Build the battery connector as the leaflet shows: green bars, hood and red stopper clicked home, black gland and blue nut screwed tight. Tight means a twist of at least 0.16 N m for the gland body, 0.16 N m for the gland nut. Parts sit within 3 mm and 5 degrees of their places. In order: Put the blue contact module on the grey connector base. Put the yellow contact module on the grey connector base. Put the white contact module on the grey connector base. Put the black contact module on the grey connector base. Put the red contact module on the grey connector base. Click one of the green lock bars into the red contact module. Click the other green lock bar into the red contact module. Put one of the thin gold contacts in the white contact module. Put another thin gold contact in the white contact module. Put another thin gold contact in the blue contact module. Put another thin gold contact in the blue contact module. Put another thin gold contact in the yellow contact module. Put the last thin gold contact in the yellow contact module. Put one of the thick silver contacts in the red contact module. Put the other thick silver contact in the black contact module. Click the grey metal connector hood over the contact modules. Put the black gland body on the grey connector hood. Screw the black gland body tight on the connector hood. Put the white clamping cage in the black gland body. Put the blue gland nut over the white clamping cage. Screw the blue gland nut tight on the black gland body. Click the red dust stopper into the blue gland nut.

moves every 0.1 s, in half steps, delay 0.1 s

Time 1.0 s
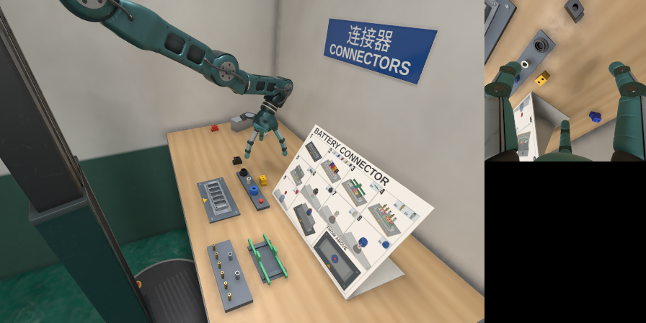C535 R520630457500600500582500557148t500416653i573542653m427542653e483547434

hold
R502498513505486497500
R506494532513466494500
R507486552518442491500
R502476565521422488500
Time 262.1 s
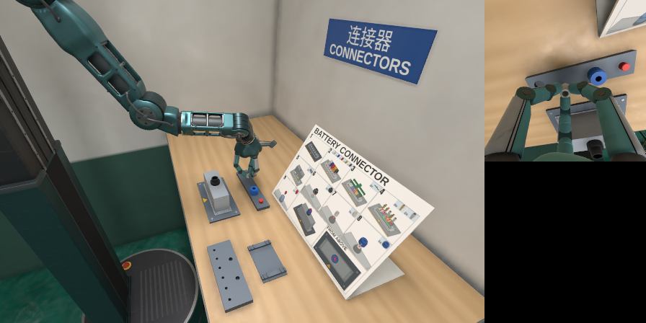C535 R503643436500600500457500410012t500485652i512507652m488507652e431570412

R426440455500506500500
R416452449498508501500
R409466444499508503500
R414478445501508502500
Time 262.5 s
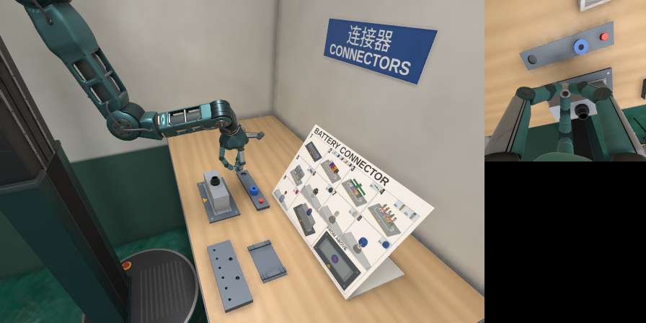C535 R489630428501600500454500411012t500485652i512507652m488507652e414577408

R433492457
R456500472499502503500
R478504486
R490506494498502501500
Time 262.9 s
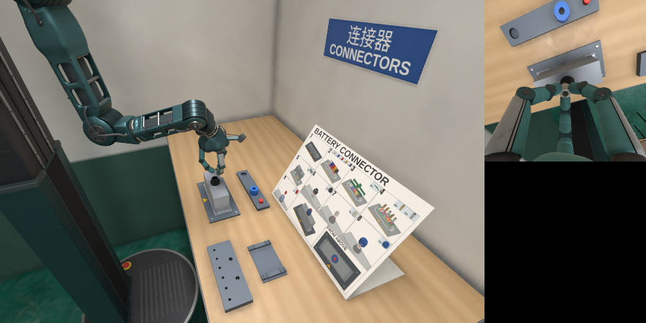C535 R475627419500600501451501413012t500485652i512507652m488507652e400579407

hold
hold
hold
hold
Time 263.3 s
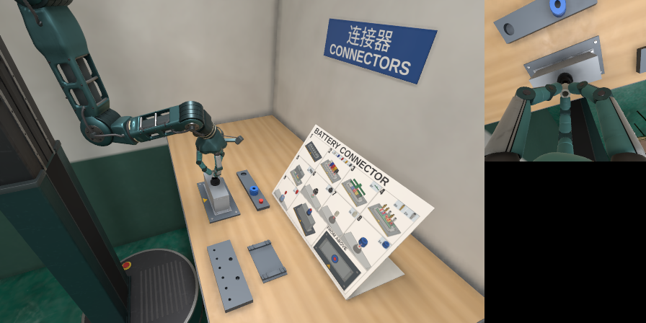C535 R473628418500600500450500414012t500485652i512507652m488507652e399579407

hold
hold
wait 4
R500504500501500502500
R503508501502500504500
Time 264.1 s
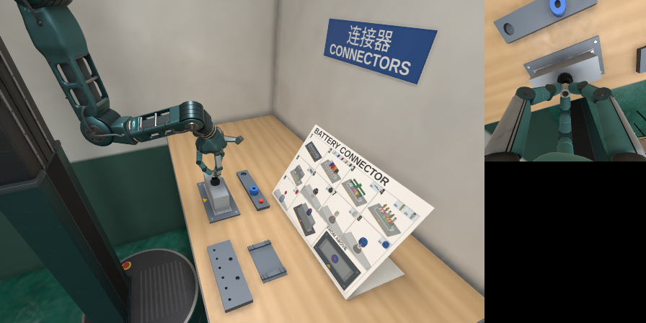C535 R473628418500600500450500414012t500485652i512507652m488507652e399579407

R503508501
R500506500
R500506500
R500506500
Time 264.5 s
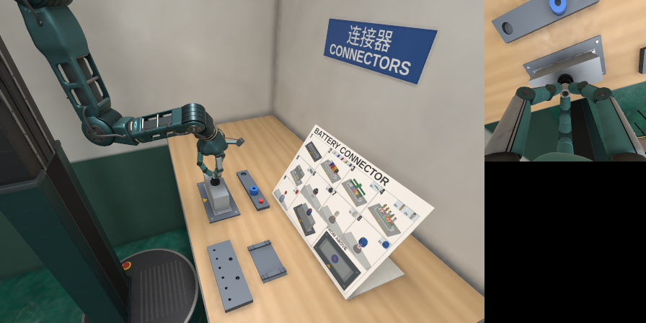C535 R474630418498600500450500414012t500485652i512507652m488507652e400579407

R500506500
R500506500
R500508500
R500510500
